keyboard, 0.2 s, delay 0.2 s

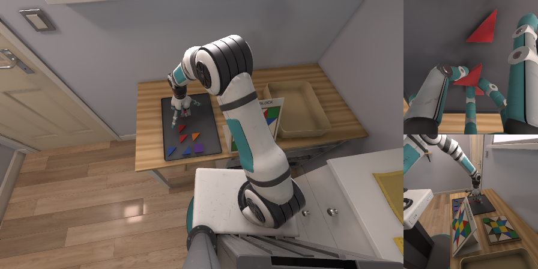R -105 771 540, 0 100 0, -71 0 70, 26, tips 0 -20 147, 105 -34 136, 13 18 146, -13 17 146, -106 -34 135. Base. Camera 818, 0 89 46, 100 0 0

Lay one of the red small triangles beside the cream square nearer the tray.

> d48 r2 w30 e16 x4
